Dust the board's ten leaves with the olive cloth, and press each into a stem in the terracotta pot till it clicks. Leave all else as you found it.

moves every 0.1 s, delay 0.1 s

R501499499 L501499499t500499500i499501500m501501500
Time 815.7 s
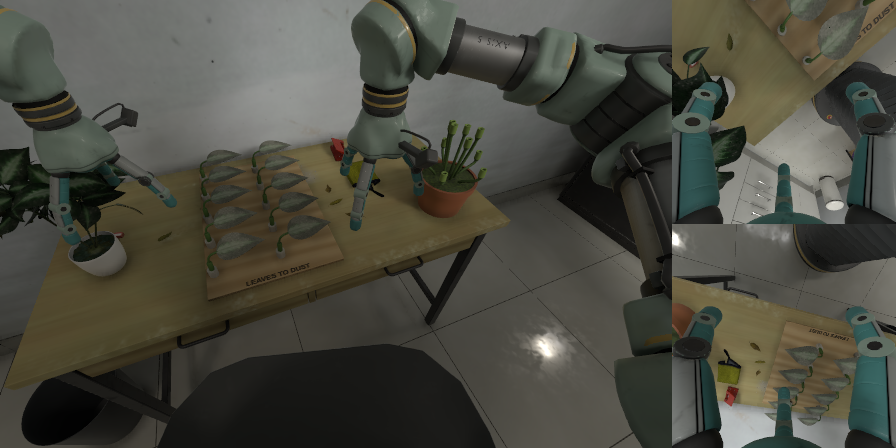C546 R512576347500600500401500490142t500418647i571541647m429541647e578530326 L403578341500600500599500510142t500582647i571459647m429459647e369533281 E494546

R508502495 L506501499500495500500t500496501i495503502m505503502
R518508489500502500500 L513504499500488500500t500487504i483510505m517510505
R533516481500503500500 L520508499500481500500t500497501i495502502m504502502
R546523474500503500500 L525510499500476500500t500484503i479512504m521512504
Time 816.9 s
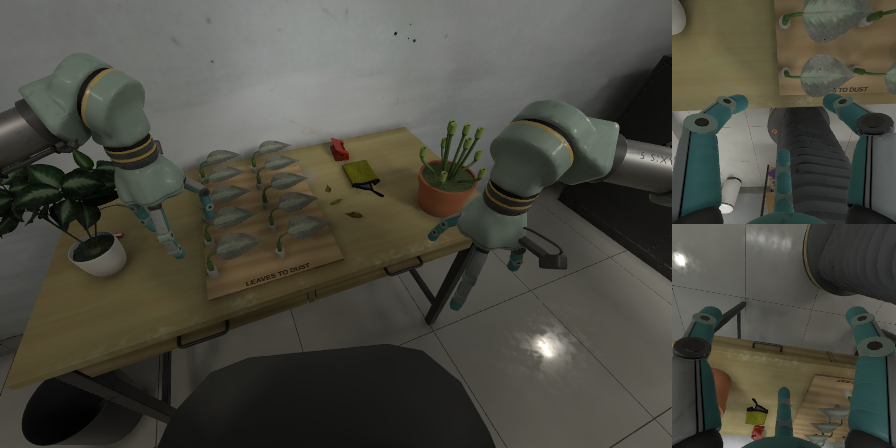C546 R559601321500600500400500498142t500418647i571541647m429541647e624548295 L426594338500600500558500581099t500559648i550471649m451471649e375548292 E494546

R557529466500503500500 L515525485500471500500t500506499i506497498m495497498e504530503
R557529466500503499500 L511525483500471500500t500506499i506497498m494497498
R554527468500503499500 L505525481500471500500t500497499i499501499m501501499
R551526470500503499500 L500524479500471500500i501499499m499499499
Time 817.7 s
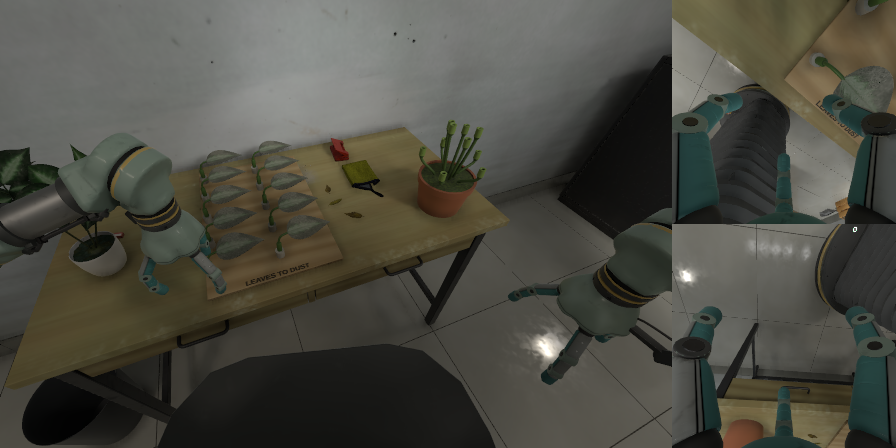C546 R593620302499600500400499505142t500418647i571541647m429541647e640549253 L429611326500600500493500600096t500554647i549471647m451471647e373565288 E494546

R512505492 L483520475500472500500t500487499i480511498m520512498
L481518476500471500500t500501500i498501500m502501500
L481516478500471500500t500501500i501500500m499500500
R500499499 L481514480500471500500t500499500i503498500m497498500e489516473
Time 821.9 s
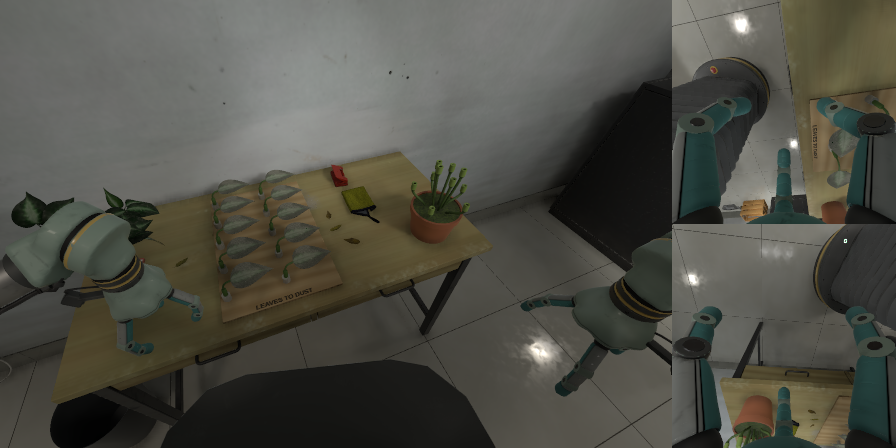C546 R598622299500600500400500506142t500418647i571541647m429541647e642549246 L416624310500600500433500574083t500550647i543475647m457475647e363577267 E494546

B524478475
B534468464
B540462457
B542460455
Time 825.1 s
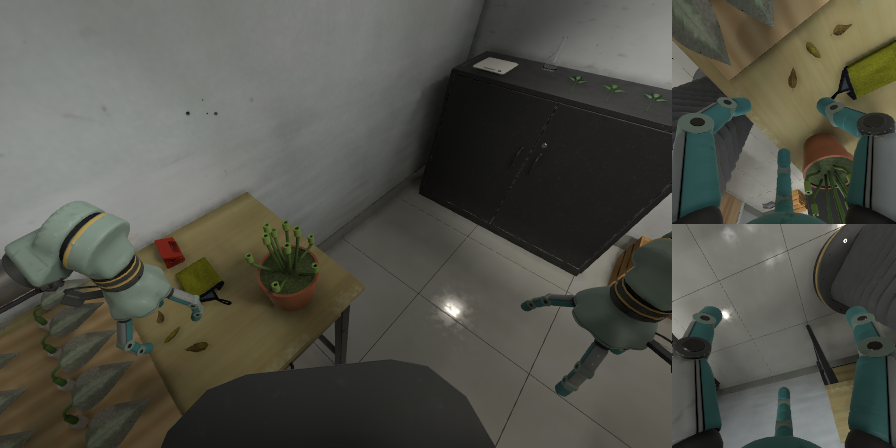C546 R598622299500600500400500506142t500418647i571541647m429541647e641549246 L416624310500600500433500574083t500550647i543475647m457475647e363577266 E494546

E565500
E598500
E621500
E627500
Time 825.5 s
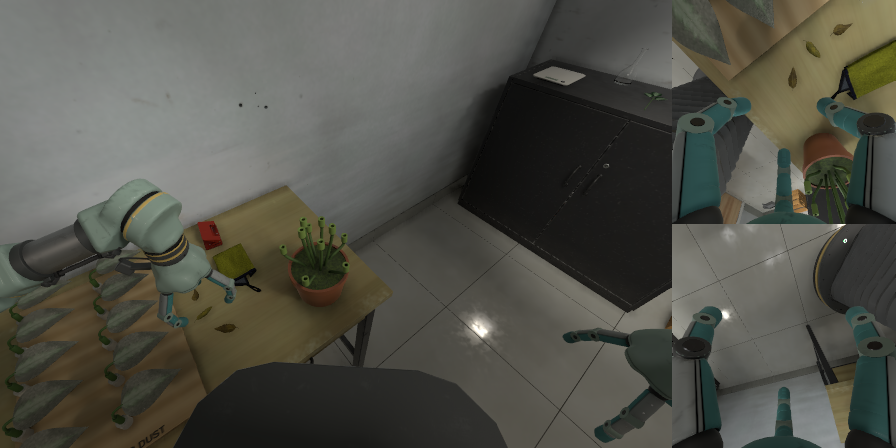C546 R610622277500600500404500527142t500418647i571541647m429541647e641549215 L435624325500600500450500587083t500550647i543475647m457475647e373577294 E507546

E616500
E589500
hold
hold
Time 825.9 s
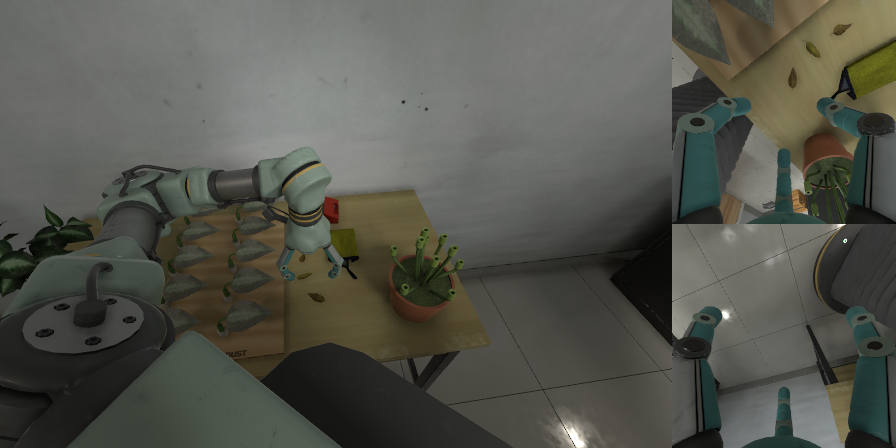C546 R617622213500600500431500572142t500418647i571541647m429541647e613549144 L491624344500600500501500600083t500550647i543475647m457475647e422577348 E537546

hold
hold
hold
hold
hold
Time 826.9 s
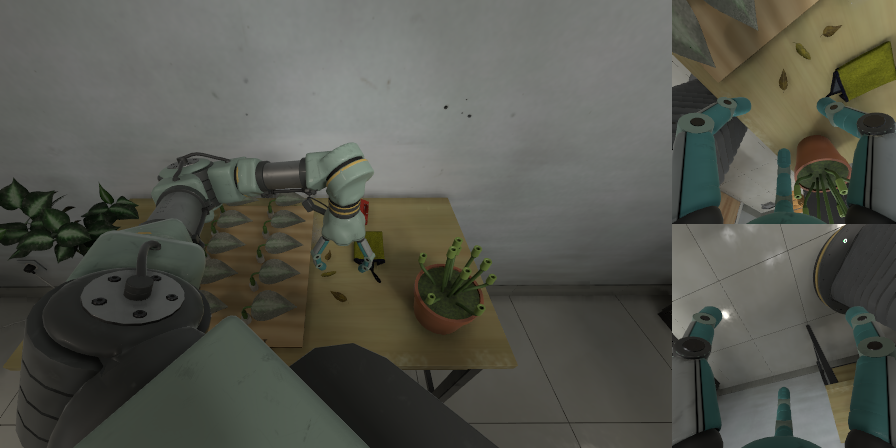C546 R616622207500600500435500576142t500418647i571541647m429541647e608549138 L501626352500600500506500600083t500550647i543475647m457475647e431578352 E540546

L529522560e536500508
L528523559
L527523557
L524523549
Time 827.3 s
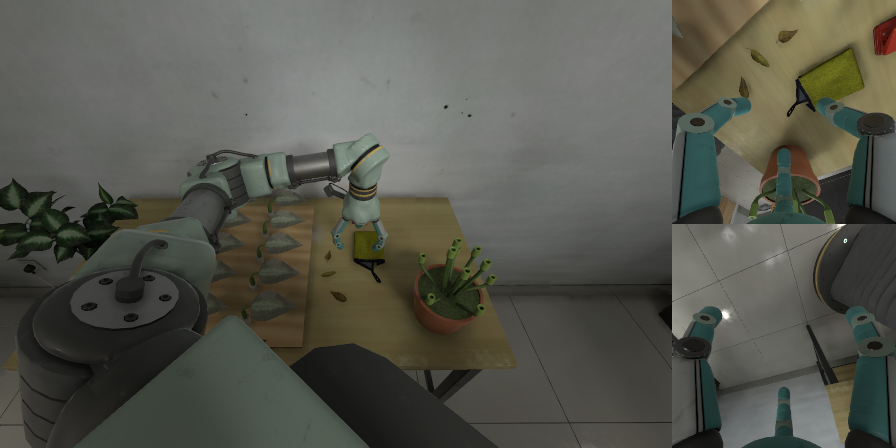C546 R616622207500600500435500576142t500418647i571541647m429541647e608549138 L511635373500600499506501600083t500550647i543475647m457475647e443578355 E540546

L521522542e541501502
L516521533
L512518525
L507515516
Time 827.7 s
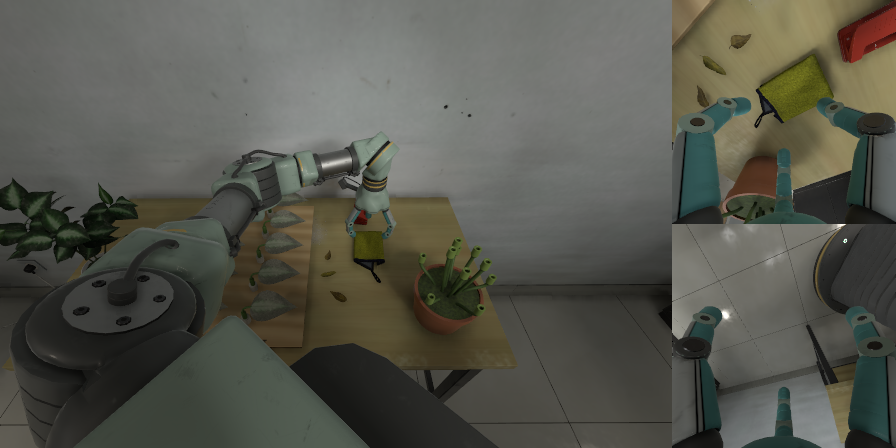C546 R615622207500600500435500576142t500418647i571541647m429541647e608549138 L519643390500600499506501600083t500550647i543475647m457475647e458579356 E540546

L504511509
L501507504501499500500
L500504501
L499502500
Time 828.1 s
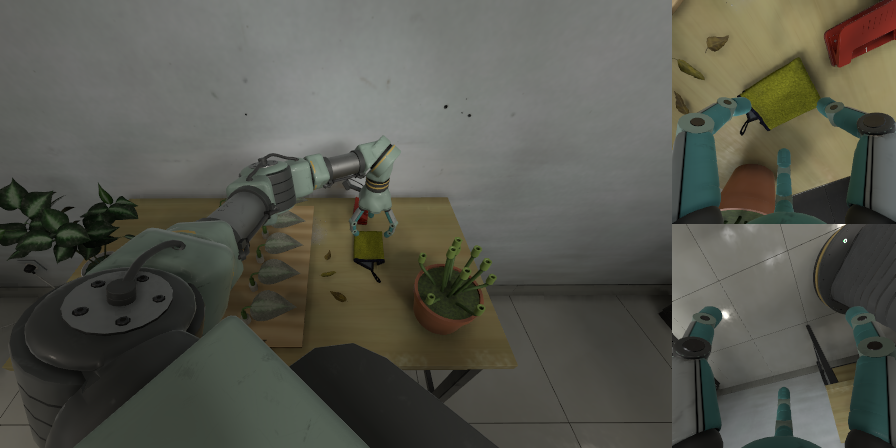C546 R615622207500600500435500576142t500418647i571541647m429541647e607549138 L521648394500600500506500600083t500550647i543475647m457475647e463581355 E540546

hold
hold
hold
L499510499
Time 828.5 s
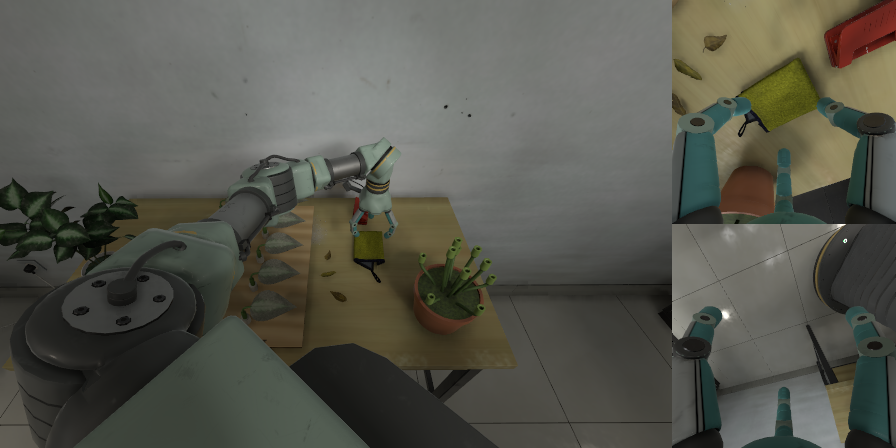C546 R615622207500600500435500576142t500418647i571541647m429541647e607549138 L521649394500600500506500600083t500550647i543475647m457475647e464581355 E540546

L499521498
L499531497
L500531497
L500528498
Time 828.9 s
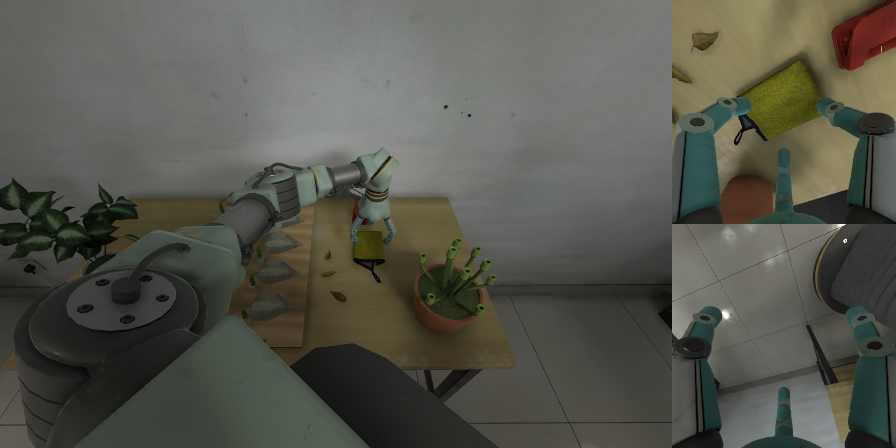C546 R615622207500600500435500576142t500418647i571541647m429541647e608549138 L522657394499600500506500600083t500550647i543475647m457475647e465584353 E540546

L499522499
L499518499
L498514499
L499509499
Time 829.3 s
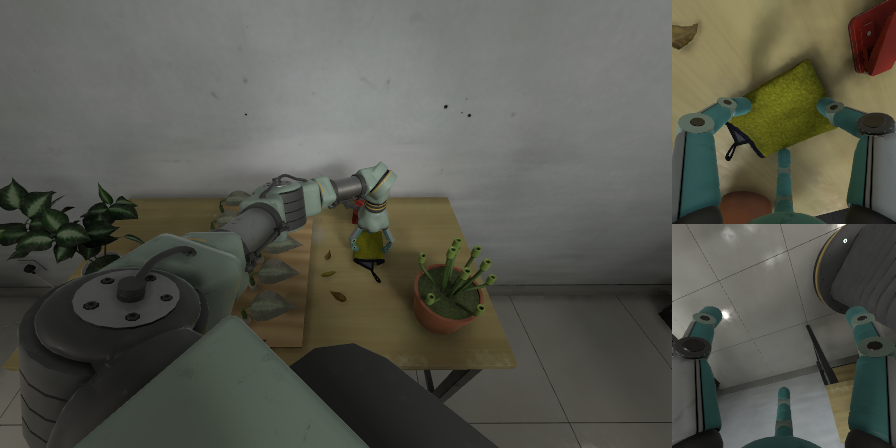C546 R615622207500600500435500576142t500418647i571541647m429541647e607549138 L522666394499600500506500600083t500550647i543475647m457475647e468589351 E540546

hold
hold
Lt500496500i496502500m504502500
Lt500495500i496503500
Lt500495500m504502500
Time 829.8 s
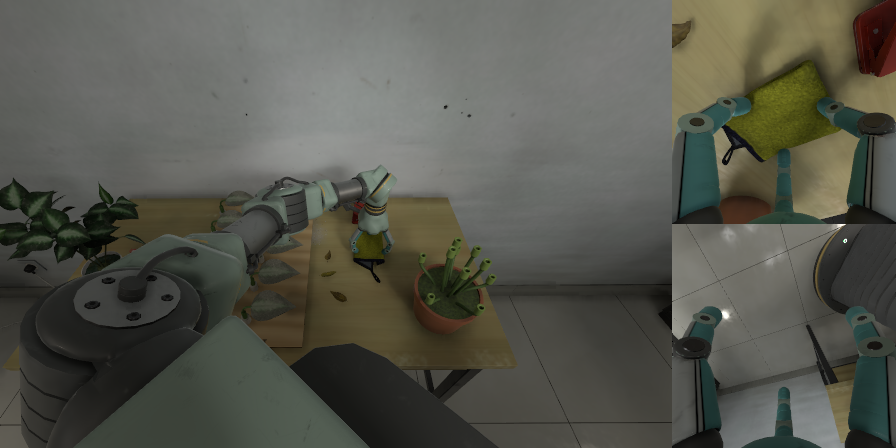C546 R616622207500600500435500576142t500418647i571541647m429541647e608549138 L522667394499600500506500600081t500549647i543475646m458476647e469590351 E540546

Lt500499500i499501500m501501500
Lt500483497i479512495m521512495
Lt500468490i461523484m538522483
Lt500458483i452528472m547527471
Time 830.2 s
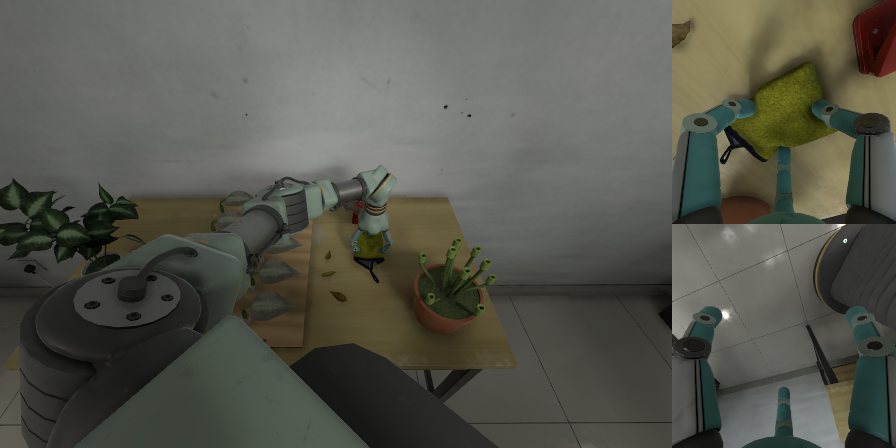C546 R616622207500600500435500576142t500418647i571541647m429541647e608549138 L522667394499600500506500600057t500538645i532481645m470483645e469590350 E540546

Lt500465483i462522474m537521474
Lt500477489i474513484m526513484
Lt500477489i474513484
Lt500475486i472515480m528515479
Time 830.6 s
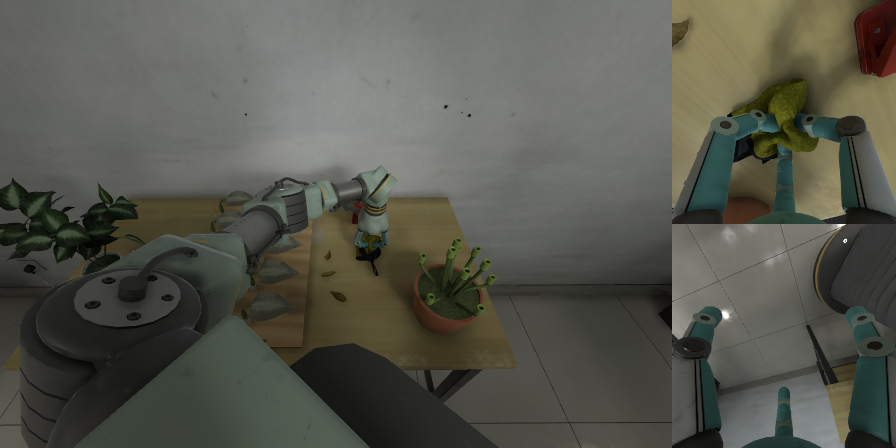C546 R615622207500600500435500576142t500418647i571541647m429541647e607549138 L522668394500600500506500600011t500517642i511495638m489495638e469590350 E540546

Lt500470481i468517475m532517474
Lt500468480i467517474m533517473
L499495500t500467478i466518471m535518471
L499486499i465519469m535519468
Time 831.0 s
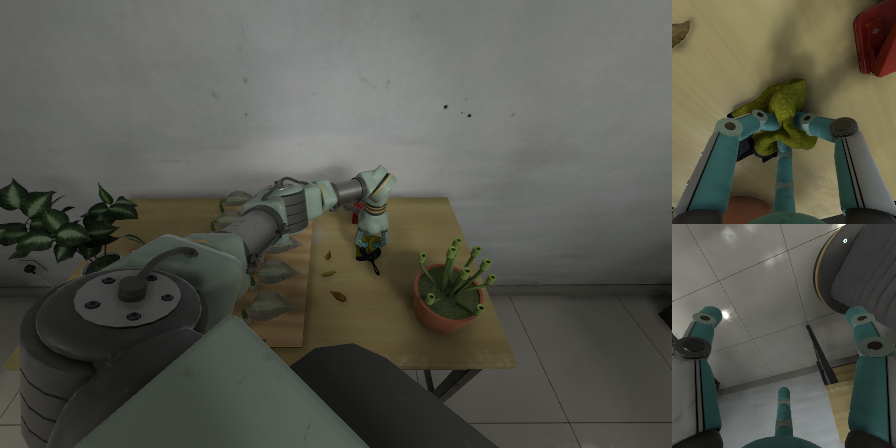C546 R615622207500600500435500576142t500418647i571541647m429541647e608549138 L522667394500600500506500600010t500516644i511495642m490495641e469590350 E540546

L499475499t500468477
L499466499i465519467
L498464500
L498467499
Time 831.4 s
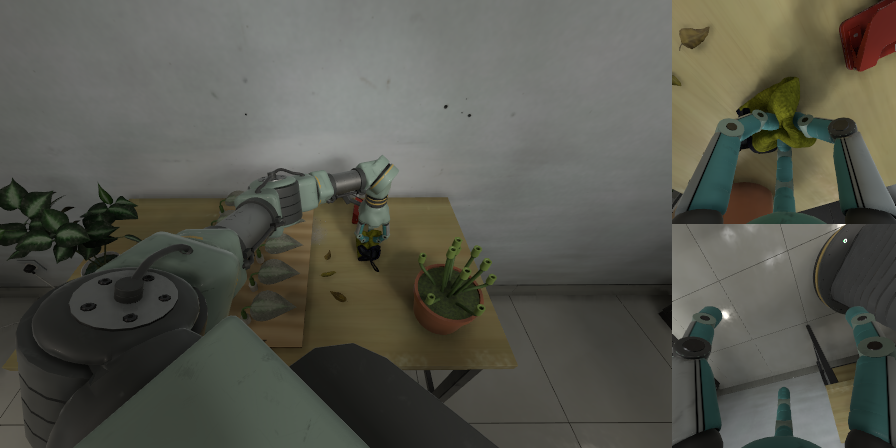C546 R615622207500600500435500576142t500418647i571541647m429541647e608549138 L522658393500600500506500600010t500515645i511495642m490495642e466586352 E540546

L499477499
L500487499
L499495500
hold
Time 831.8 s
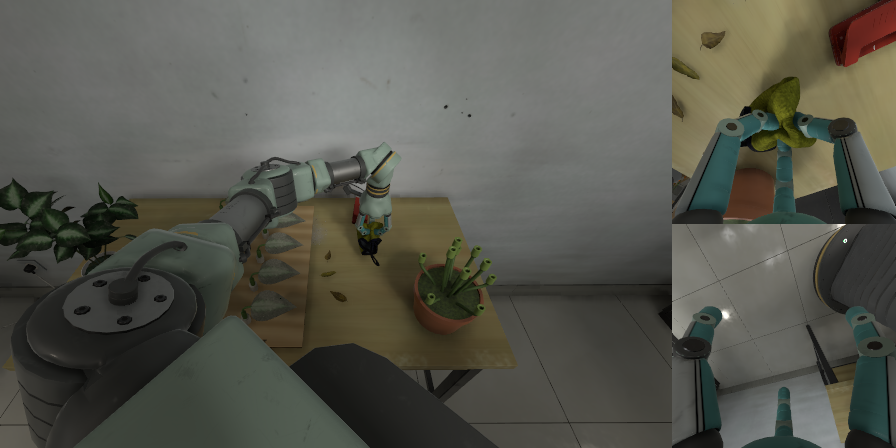C546 R615622207500600500435500576142t500418647i571541647m429541647e608549138 L522651393500600500506500600010t500515645i511495642m490495642e464582354 E540546

hold
hold
hold
hold
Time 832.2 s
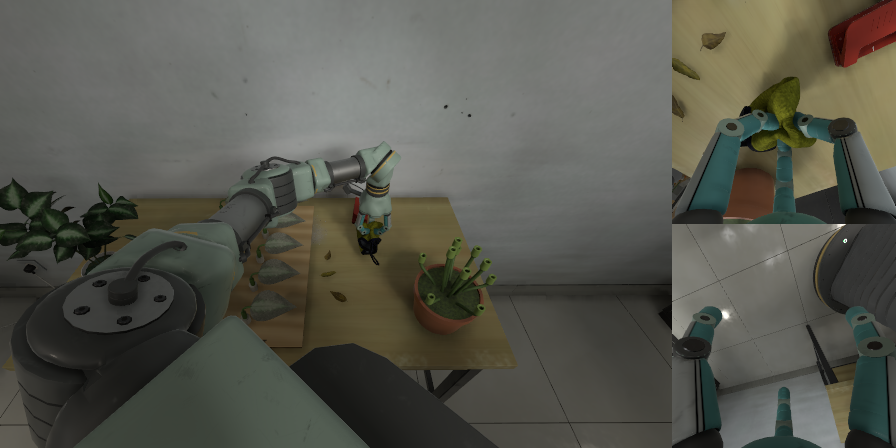C546 R615622207500600500435500576142t500418647i571541647m429541647e608549138 L522651394500600500506500600010t500515645i511495642m490495642e464582354 E540546

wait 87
L499484499
L499467499
L496449498500501499500
L489443494500503499500
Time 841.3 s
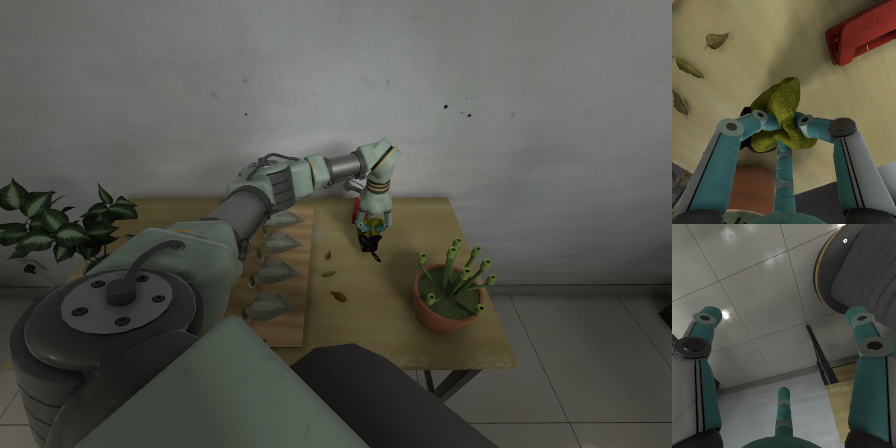C546 R615622207500600500435500576142t500418647i571541647m429541647e607549138 L522646393500600500506500600010t500515645i511494642m490495642e462579355 E540546

L472444486499513500500
L454451478498524500500
L440461471498529500500e436479498
L434468468498528500500
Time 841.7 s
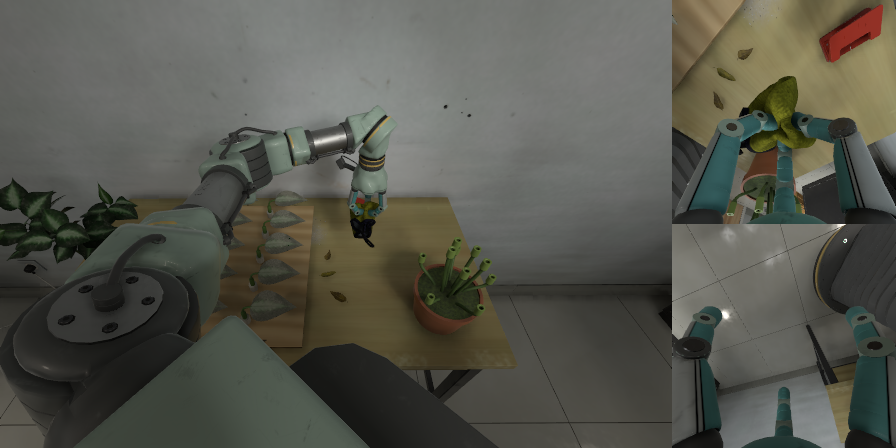C546 R615622207500600500435500576142t500418647i571541647m429541647e607549138 L511625388500600500525500597010t500515645i510494642m489496642e443566358 E540546

L432474466498525500500
L432478465498523500500
L431481465498522500500m537518466
L431482465498521500500
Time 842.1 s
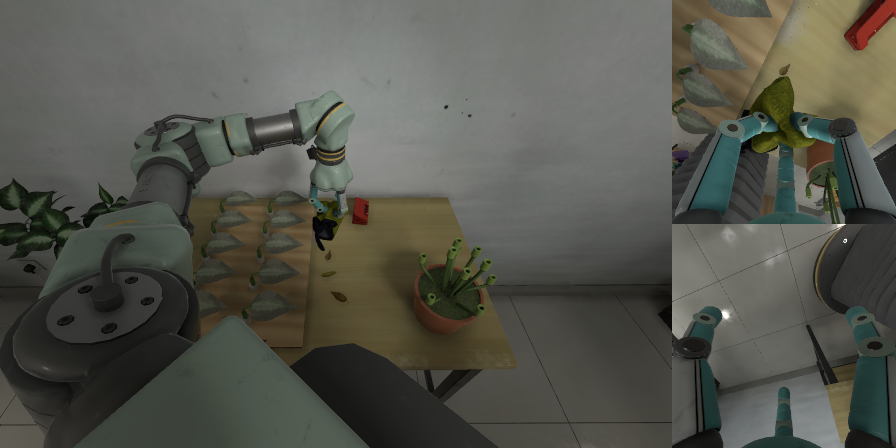C546 R616622207500600500435500576142t500418647i571541647m429541647e608549138 L490617377500600499550501586010t500515645i509494642m488497642e424561353 E540546

L430484465498521500500
L430485465498520500500
L430487464498520499500m538517465
L430488464499520499500t500467476
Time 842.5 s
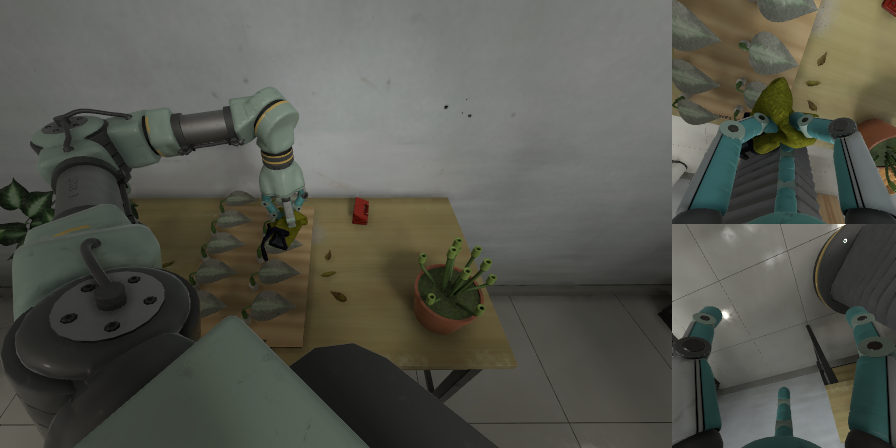C546 R616622207500600500435500576142t500418647i571541647m429541647e608549138 L465611365500600497571502570010t500515645i507493642m487498643e399553340 E540546

L430490464499520499500
L430491465499521500500e456469434
L430493465498521500500e462471430
L431495465499522499500e469472427
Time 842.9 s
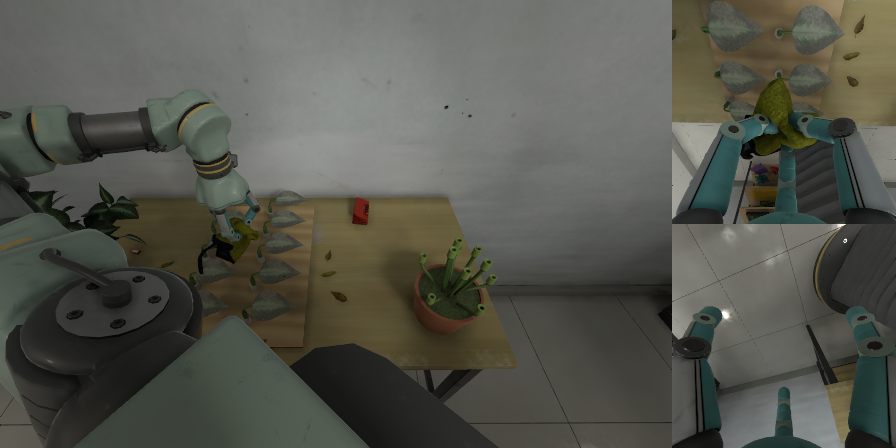C546 R616622207500600500435500576142t500418647i571541647m429541647e608549138 L439607352500600496587502550010t500515645i506493642m486498643e380541317 E540546

L434497466499523499500e477474430
L439499469499524499500e485477438
L448503473499524499500e491482449
L456506478499522499500i471522468e495485459
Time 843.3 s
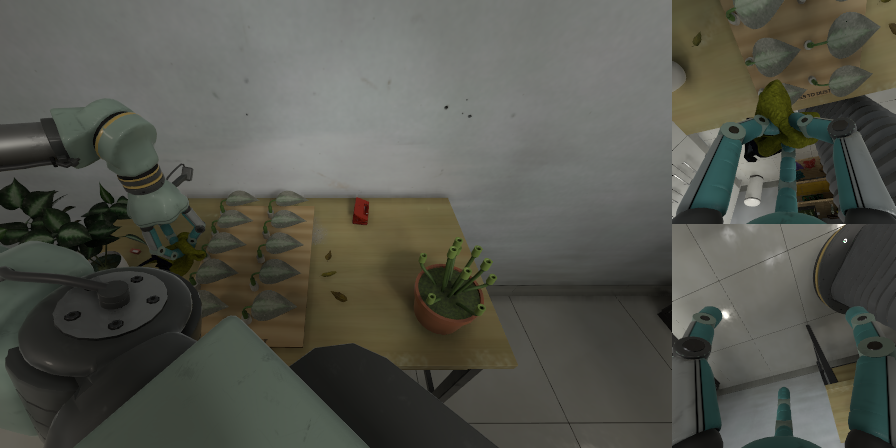C546 R616622207500600500435500576142t500418647i571541647m429541647e609549139 L416606340500600494597501524010t500515644i505492641m485499643e371532291 E540546

L466509483499517500500e497492472
L475514487499510500500
L485527493500505500500
L492539497
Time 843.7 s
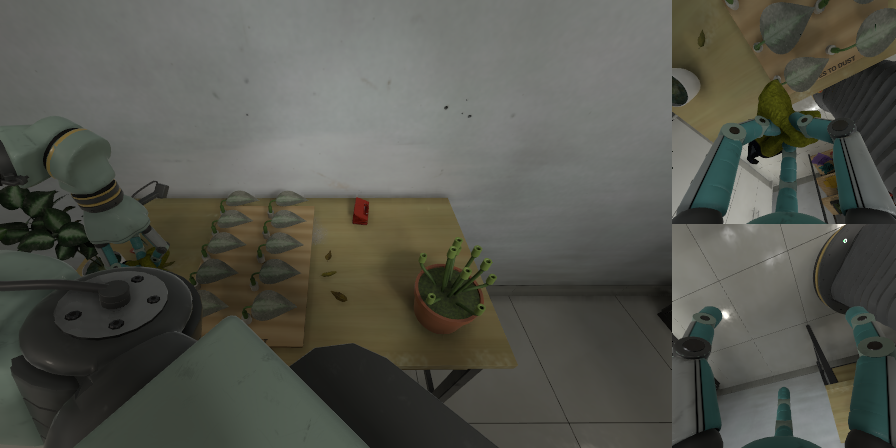C546 R616622207500600500435500576142t500418647i571541647m429541647e609549139 L402610333500600493600500502010t500515644i504492641m485500643e369528279 E540546

L498543499
L500538500e498518511
L500524499
L500510499
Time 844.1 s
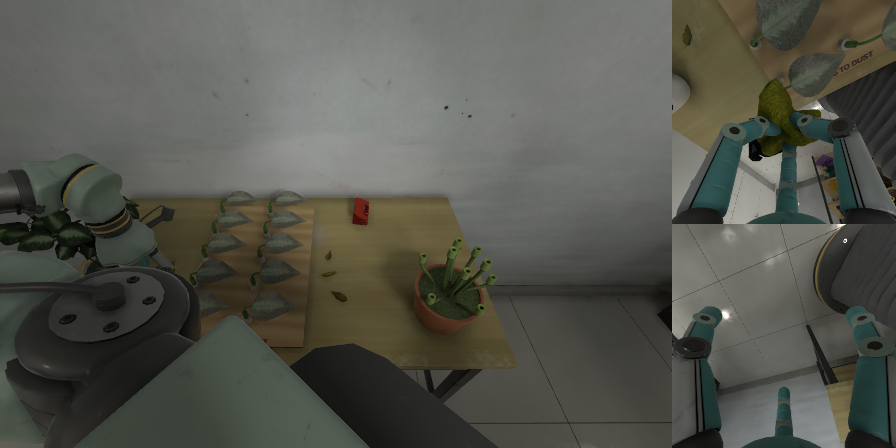C546 R616622207500600500435500576142t500418647i571541647m429541647e609549139 L400625332500600493600500500010t500515644i504492641m485500643e368534282 E540546

hold
hold
hold
hold
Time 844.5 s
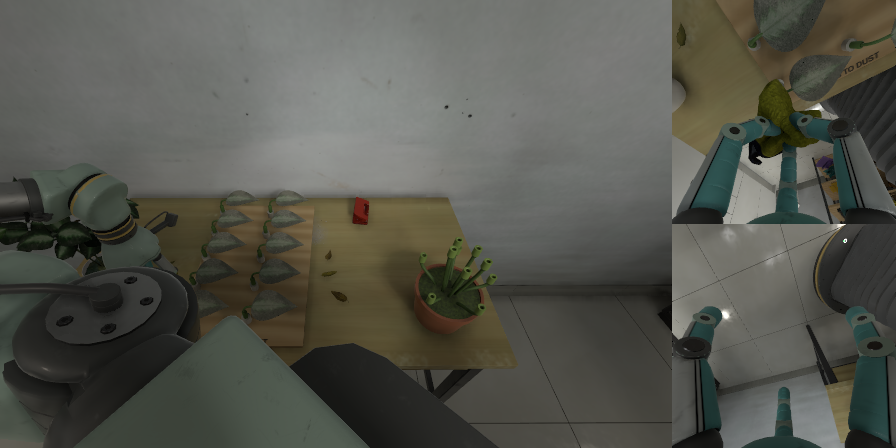C546 R616622207500600500435500576142t500418647i571541647m429541647e609549139 L400627332500600493600500500010t500515644i504492641m485500643e368535283 E540546

hold
hold
hold
hold
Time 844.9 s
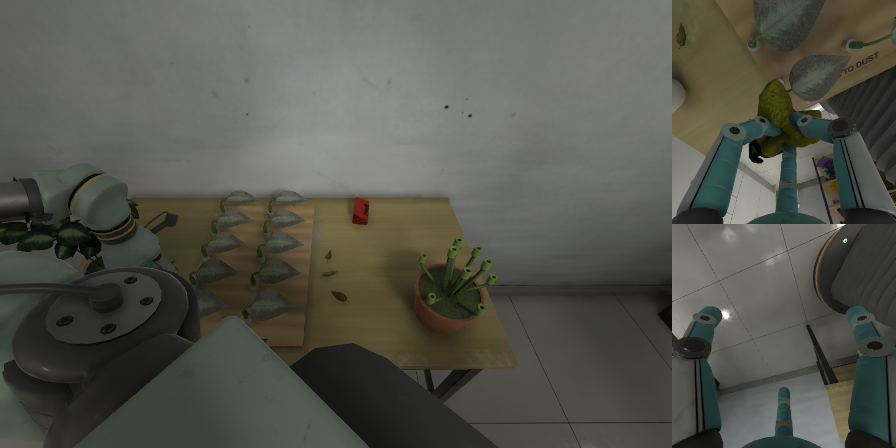C546 R616622207500600500435500576142t500418647i571541647m429541647e609549139 L400627332500600493600500500010t500515644i504492641m485500643e368535283 E540546

L505489499
L511479499
L522474499
L529478499
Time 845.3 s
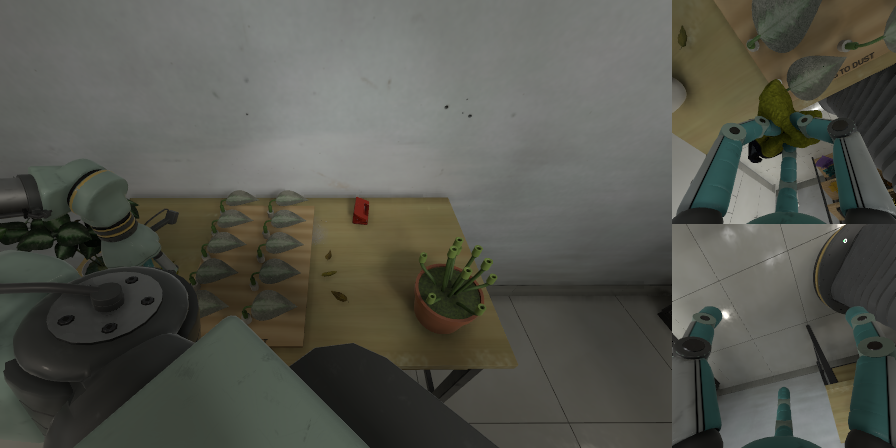C546 R616622207500600500435500576142t500418647i571541647m429541647e609549139 L402624332500600493600500500010t500515644i504492641m485500643e369534283 E540546

L534484500e502503516
L532489500
L526493500
L518496499
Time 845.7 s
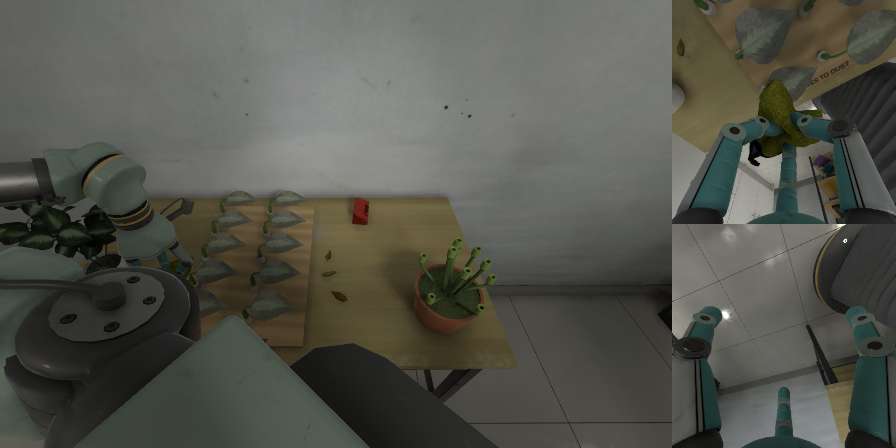C546 R616622207500600500435500576142t500418647i571541647m429541647e609549139 L413618332500600493600500500010t500515644i504492641m485500643e369534287 E540546

L509497499
L503498499
hold
L500499499
